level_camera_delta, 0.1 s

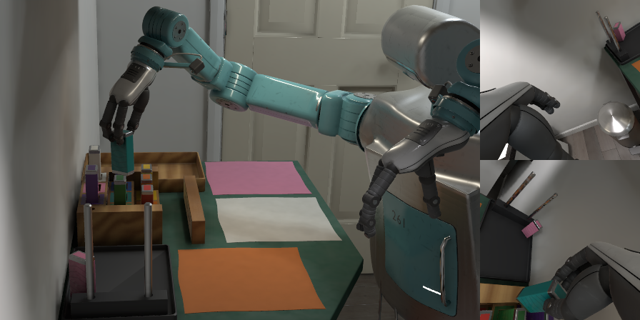R -206 399 1294, -18 98 11, -48 1 -88, 19, tips 15 29 124, 21 63 125, 4 63 125. L 230 373 881, 0 100 0, 88 0 47, 96, tips 15 12 123, 21 -106 124, 4 -106 125. Base. Camera 1416, 1 32 95, 100 -4 0

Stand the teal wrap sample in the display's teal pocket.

R498500510500512500485t501514496i499491497m500495498 L500500500
